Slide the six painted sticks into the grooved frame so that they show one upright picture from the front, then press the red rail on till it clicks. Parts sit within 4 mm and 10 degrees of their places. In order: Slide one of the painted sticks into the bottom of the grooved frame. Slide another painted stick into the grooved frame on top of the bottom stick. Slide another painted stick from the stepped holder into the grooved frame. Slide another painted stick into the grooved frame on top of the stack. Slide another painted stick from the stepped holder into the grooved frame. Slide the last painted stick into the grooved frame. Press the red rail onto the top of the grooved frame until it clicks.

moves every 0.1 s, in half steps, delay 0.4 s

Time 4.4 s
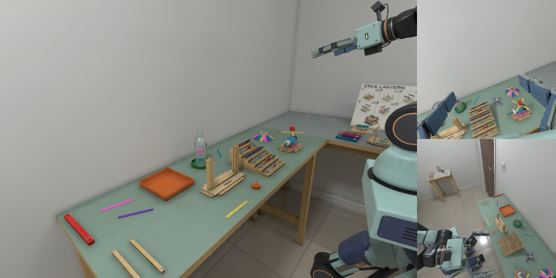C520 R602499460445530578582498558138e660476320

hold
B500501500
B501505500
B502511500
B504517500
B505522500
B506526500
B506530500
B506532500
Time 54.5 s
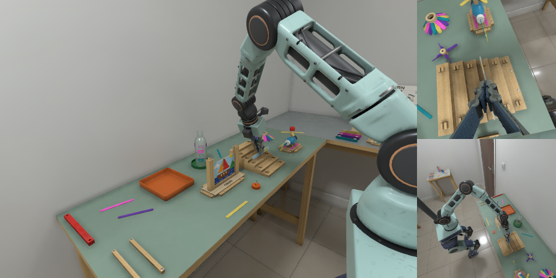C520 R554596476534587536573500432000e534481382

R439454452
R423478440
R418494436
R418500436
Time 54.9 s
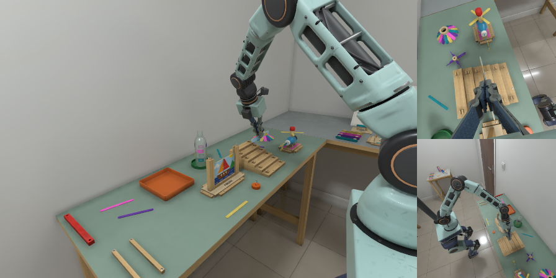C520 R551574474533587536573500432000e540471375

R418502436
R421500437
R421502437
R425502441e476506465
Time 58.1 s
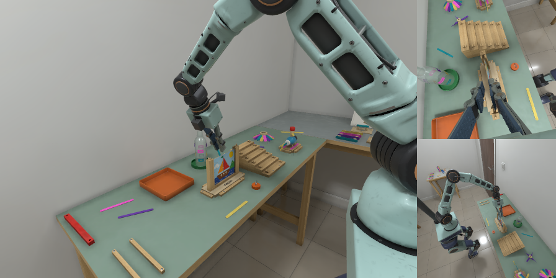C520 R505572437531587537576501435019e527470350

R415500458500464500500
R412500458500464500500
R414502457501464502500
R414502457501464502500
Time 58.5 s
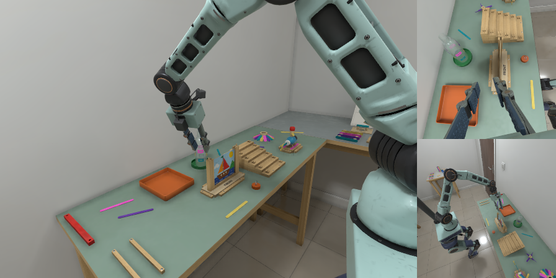C520 R489569430522587544589500454036e528468343

R414500457503462501500
R414500457501462502500
R416500458500464500500
R413500459501464502500
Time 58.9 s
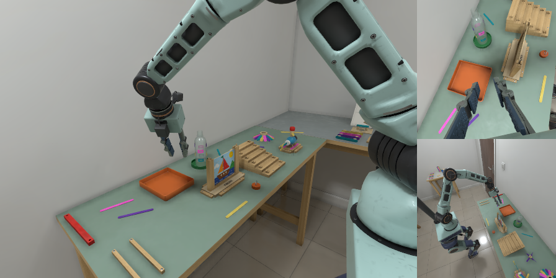C520 R471569420510587549598501480036e526468340

R411502456501464502500
R415502456501464502500
R416500458501462502500e483518498
R415502458500462500500
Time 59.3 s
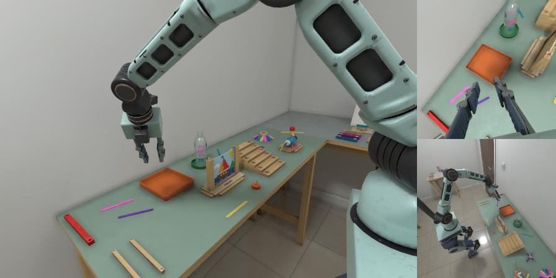C520 R450569410494586551599500511036e524470338

R413512455500462500500
R414522457501464502500
R419540458501466502500
R424558463501468502500
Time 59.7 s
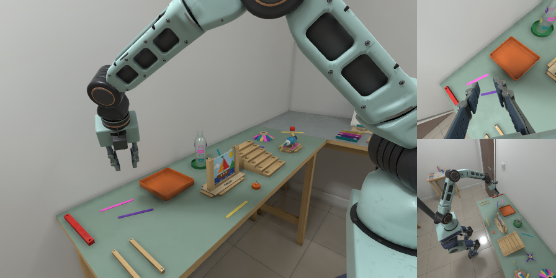C520 R431569400480586548593501538036e520474337

R433576467501470502500
R445584471501474502500
R454582475501478502500
R460576479501482502500
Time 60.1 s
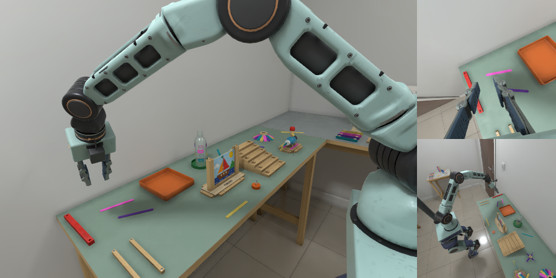C520 R413576391469586541579500561036e514481340

R471558484499488503500
R478542489499490503500
R489522497
hold
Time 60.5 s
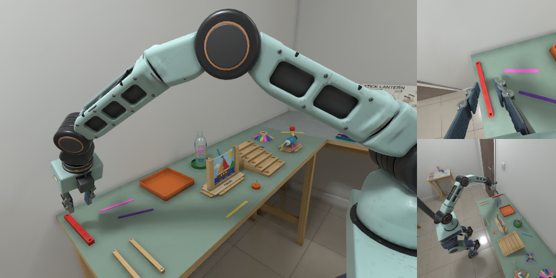C520 R401593384461585536567499574036e505494342

R500498500500500500500
hold
hold
R498514508497504499500
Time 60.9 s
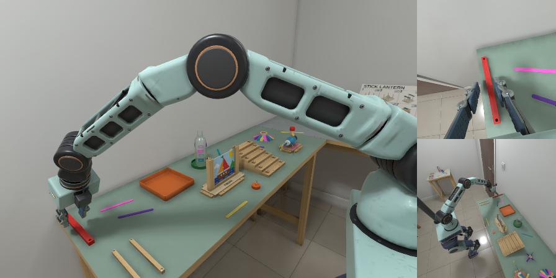C520 R397601382459585533563500578036e502501343

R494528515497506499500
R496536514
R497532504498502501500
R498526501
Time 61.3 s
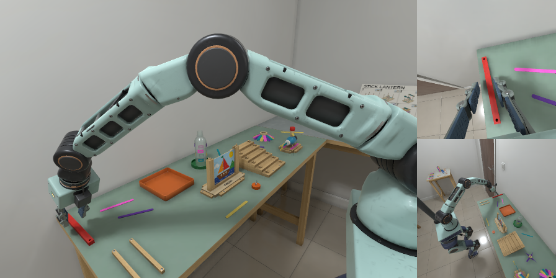C520 R397600383459585533563500578036e502501343

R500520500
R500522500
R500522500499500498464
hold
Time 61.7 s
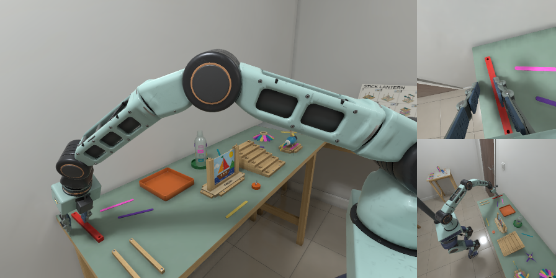C520 R396607385460585533565501576036e500506345

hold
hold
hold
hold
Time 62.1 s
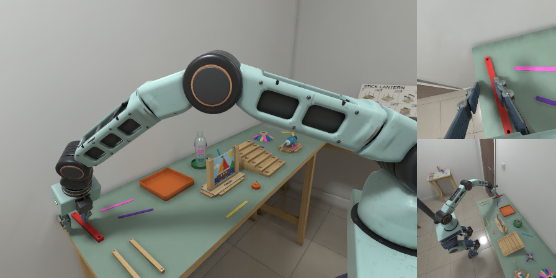C520 R396607385460585534566501575036e499507344

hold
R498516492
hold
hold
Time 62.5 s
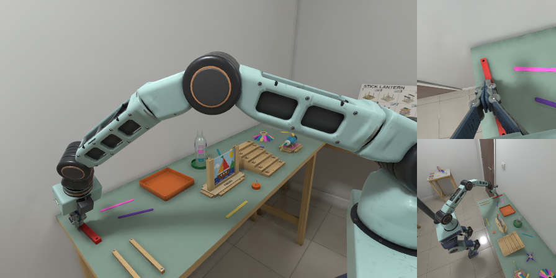C520 R396608386460585534566500575000e499508345

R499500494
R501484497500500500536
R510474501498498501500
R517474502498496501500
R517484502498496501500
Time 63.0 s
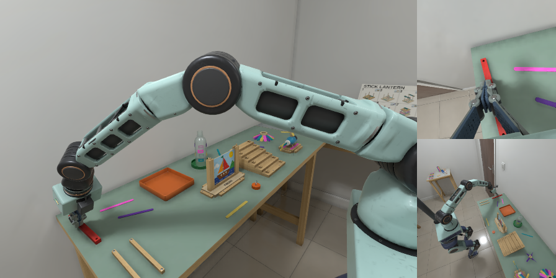C520 R396608386460585534566501575000e499507345

R513494499
R510498501
hold
hold
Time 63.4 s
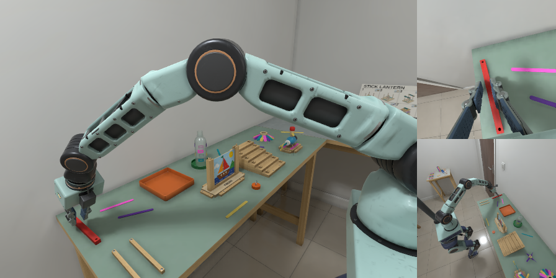C520 R399603385459585533564501577027e501502345

hold
R501518497
R500534496502498499500e488518484
R500536496504498500500e486520480
R500526496
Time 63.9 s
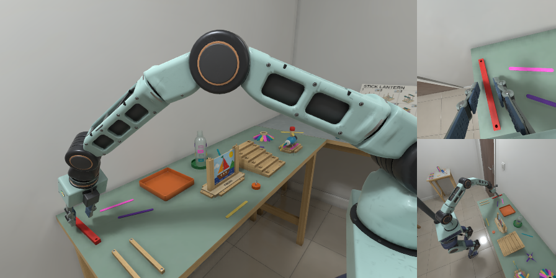C520 R400603385459585532564502577036e503500346

hold
R500504500
hold
R500500500500500500464
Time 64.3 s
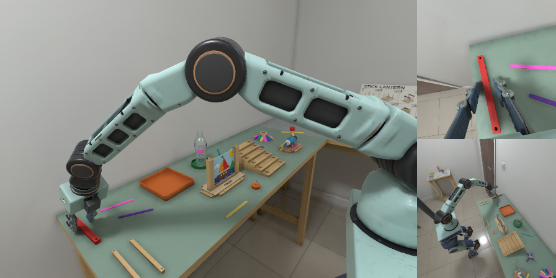C520 R400608385459585533563501578036e501502343

R500500500
hold
hold
hold
hold
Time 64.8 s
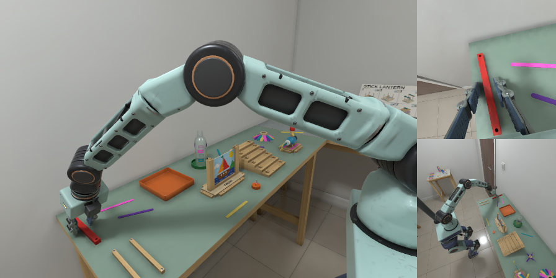C520 R400610385459585533563500578036e500503343

hold
hold
hold
hold
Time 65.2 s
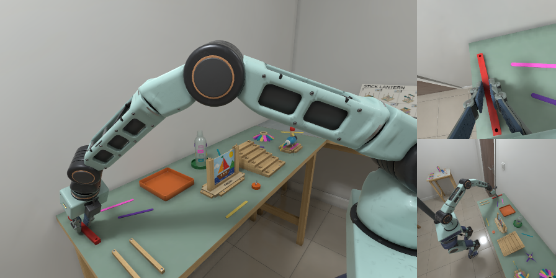C520 R400610385458585533563500578015e500503343

R500478500
R500452500
R500420500
R500404500
R501392502
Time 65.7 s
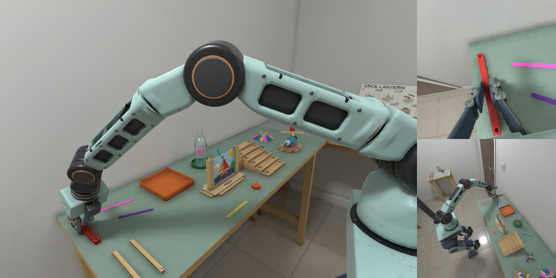C520 R400609385459585533563500578015e500503343

R505392504499504498500
R518394511499510498500
R539410520500516500500
R561440530500526500500e536450478
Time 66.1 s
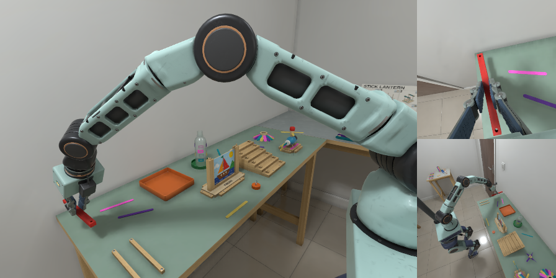C520 R400592385458585533563500578015e505495344

R577472539502534499500
R584492542502536499500
R587498545499538498500
R587500545499538498500
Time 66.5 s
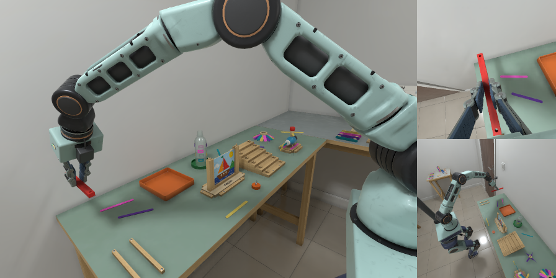C520 R406570388461585537570501572015e512483344

R586502543501538497500
R586500543502538499500
R585500544500538500500
R585500544499536498500
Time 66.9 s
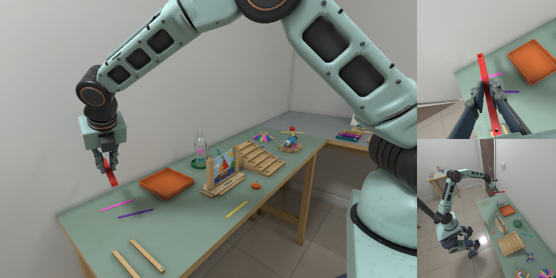C520 R425568397473585545587501550015e519475339

R587500545499538498500
R586500543499538498500
R588500542501538497500e507494496
R587500545502538499500e505496497
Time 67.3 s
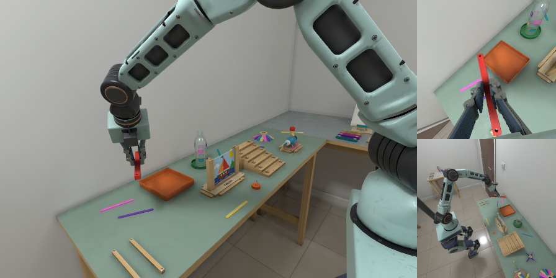C520 R443568407487585551597501524015e523471337

R588500542500538500500
R586500543500536500500
R587500545499538498500
R586500543499538498500
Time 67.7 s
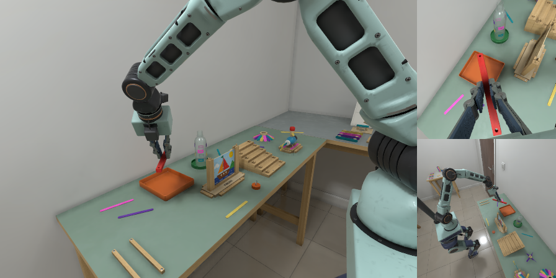C520 R462569417502585553600500496015e526469338

R586500543500536500500
R586500543500536500500
R586498543502538499500
R579502538501534497500e495508519
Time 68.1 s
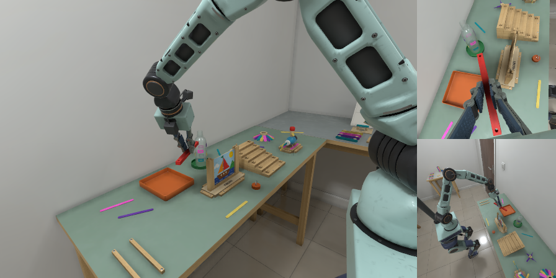C520 R481568426516585550595501468015e528468340

R571504533499530498500e493510520
R554512527500524500500
R535518517500516500500
R517514509
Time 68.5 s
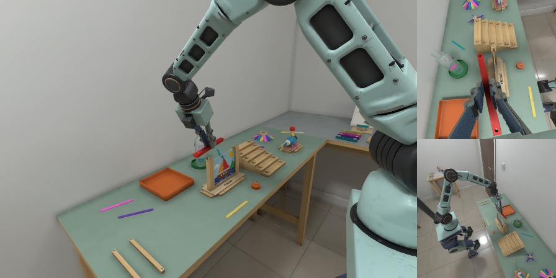C520 R497568435528585545584501446015e529468345

hold
hold
hold
R500506500
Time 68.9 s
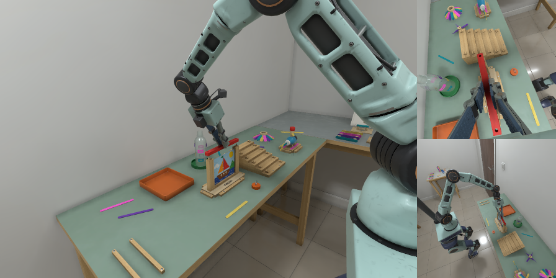C520 R509571440536585538573500432015e527470349

R500512500
R500514500
R500514500
R500514500
R500512500
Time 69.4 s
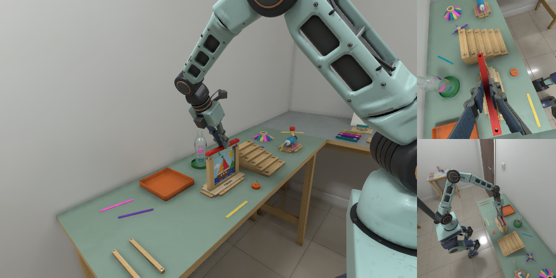C520 R510572441536585538573500431015e526470350

R500512500
R499516498
R499520498
R499524498
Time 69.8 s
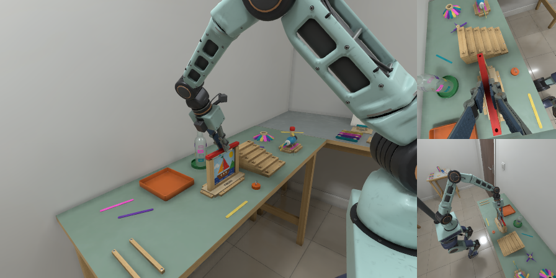C520 R510575441536585538573500431015e525471350

R499526498
hold
hold
R500514500
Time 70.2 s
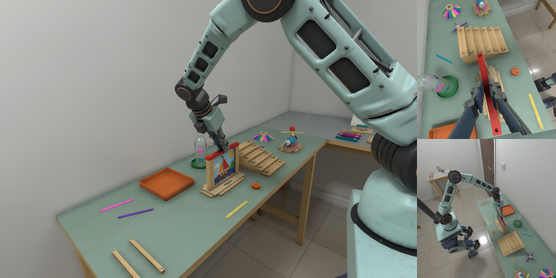C520 R510576441536585539573501431015e525472350

R500506500
R500500500
R500496500
hold
R500496500
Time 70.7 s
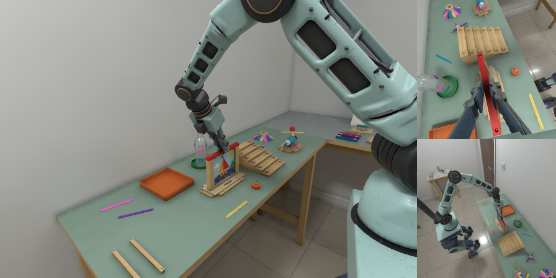C520 R510576441536585539573501431015e525472350

hold
hold
R500500500
R500502500500500500519
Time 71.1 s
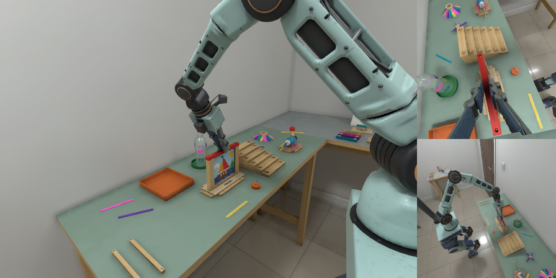C520 R510575441536585538573500431015e525472350

hold
hold
hold
R500498500500500500506
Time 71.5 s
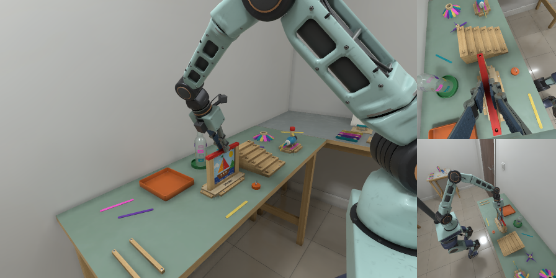C520 R510575441536585538573500431015e525471350

R499478498
R499452494
R494432473503500505500
R490424450506500510500
